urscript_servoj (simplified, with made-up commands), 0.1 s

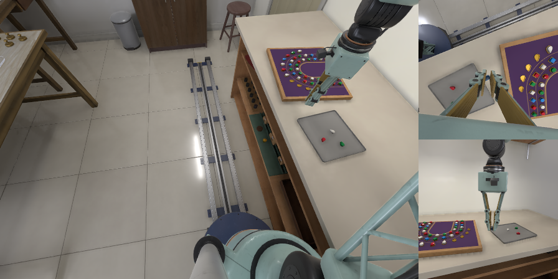R joints -9 30 116 -1 34 90, 679 102 80, -1 -1 -100, 98 18 -1, 12. Torso joints 34. Base. Camera 36 242 625, 41 23 -88, 50 -87 0
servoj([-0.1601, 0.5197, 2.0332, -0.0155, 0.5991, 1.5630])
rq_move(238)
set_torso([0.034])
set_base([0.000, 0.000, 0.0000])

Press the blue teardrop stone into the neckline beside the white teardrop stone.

servoj([-0.1964, 0.5629, 1.9394, -0.0055, 0.6314, 1.3553])
rq_move(255)
